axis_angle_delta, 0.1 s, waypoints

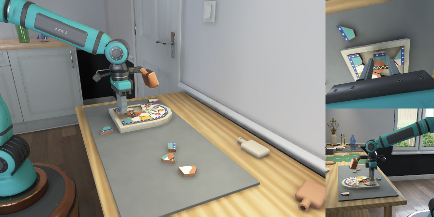R 407 -352 839, 0 0 -100, 37 93 0, 36. Camera -158 -1074 1204, 69 62 -38, 67 -75 0

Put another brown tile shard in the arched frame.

position: 0.0 0.1 -1.2; rotation: -0.03 0.20 -0.98 0.6; gripper: 3.2
